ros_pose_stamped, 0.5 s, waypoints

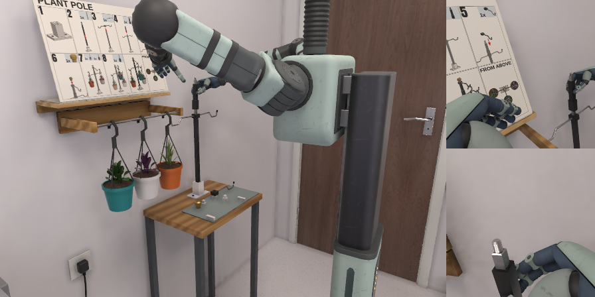R 636 -247 1203, 11 84 -53, 99 -15 -3, 11, tips 13 27 105, 21 50 105, 5 51 105, -8 36 47. L 494 63 1288, -4 -70 -72, -92 30 -24, 81, tips 13 10 103, 18 -89 104, 3 -89 105, -11 -90 102. Base. Camera -215 917 1333, 50 -82 -26, -85 -52 -1
right_pose: {position: {x: 0.6361, y: -0.2466, z: 1.2025}, orientation: {x: -0.667, y: -0.564, z: -0.359, w: 0.327}}
right_gripper: {position: 0.0108}
right_thumb: {thumb_x: 0.0128, thumb_y: 0.0270, thumb_z: 0.1045}
right_index: {index_x: 0.0208, index_y: 0.0496, index_z: 0.1055}
right_middle: {middle_x: 0.0049, middle_y: 0.0514, middle_z: 0.1047}
right_ring: {ring_x: -0.0083, ring_y: 0.0361, ring_z: 0.0467}
left_pose: {position: {x: 0.4942, y: 0.0631, z: 1.2880}, orientation: {x: 0.510, y: -0.774, z: 0.304, w: 0.223}}
left_gripper: {position: 0.0806}
left_thumb: {thumb_x: 0.0126, thumb_y: 0.0103, thumb_z: 0.1033}
left_index: {index_x: 0.0178, index_y: -0.0890, index_z: 0.1043}
left_middle: {middle_x: 0.0033, middle_y: -0.0895, middle_z: 0.1053}
left_ring: {ring_x: -0.0106, ring_y: -0.0901, ring_z: 0.1021}
base: {forward: 0.0000, left: 0.0000, turn_left: 0.000}

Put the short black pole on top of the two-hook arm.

right_pose: {position: {x: 0.6365, y: -0.2469, z: 1.1900}, orientation: {x: -0.668, y: -0.564, z: -0.360, w: 0.327}}
right_gripper: {position: 0.0000}
right_thumb: {thumb_x: 0.0165, thumb_y: 0.0454, thumb_z: 0.0977}
right_index: {index_x: 0.0182, index_y: 0.0382, index_z: 0.1009}
right_middle: {middle_x: 0.0050, middle_y: 0.0443, middle_z: 0.1014}
right_ring: {ring_x: -0.0083, ring_y: 0.0357, ring_z: 0.0471}
left_pose: {position: {x: 0.4941, y: 0.0631, z: 1.2881}, orientation: {x: 0.510, y: -0.774, z: 0.304, w: 0.223}}
base: {forward: 0.0001, left: 0.0000, turn_left: 0.000}
